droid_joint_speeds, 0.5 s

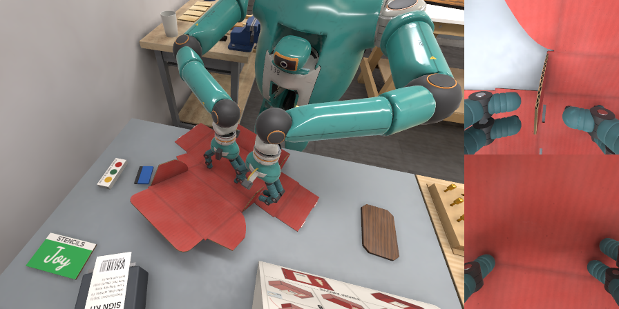R joints 76 27 -69 78 68 -83 -32, 500 -22 18, 8 1 -100, -13 99 0, 94, tips 0 -54 145, 12 62 146, -12 52 147. L joints 87 42 -77 79 -96 79 -39, 545 118 86, 8 0 -100, -9 -100 -1, 34, tips 0 27 130, 12 -25 131, -12 -25 131. Torso joints 479. Base. Camera 830 216 607, -54 -34 -78, -56 83 2

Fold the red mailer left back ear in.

[0.00, 0.00, 0.00, -0.01, 0.00, 0.00, 0.00, 0.45, 0.000, -0.015, 0.002, 0.000, 0.005, -0.001, 0.000, 0.013, 0.000, -0.07, -0.04, -0.03, -0.05, -0.05, -0.08, -0.04, 0.82, 0.000, -0.011, 0.001, 0.000, 0.014, 0.000, 0.000, 0.013, 0.000, 0.000, 0.000, 0.000, 0.000]
